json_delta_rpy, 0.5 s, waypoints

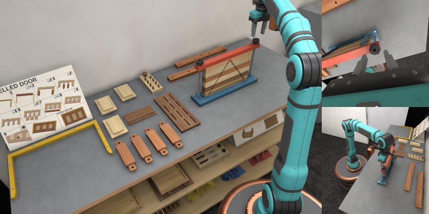R 685 -249 299, -1 0 -100, 2 -100 0, 48. Base. Camera -309 616 915, 72 -22 -66, -35 -93 -8

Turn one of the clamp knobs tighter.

{"arm": {"position": {"x": -126.0, "y": -32.9, "z": 17.9}, "rotation": {"roll": 0.1, "pitch": -0.2, "yaw": -13.9}, "grip": 0.64}}
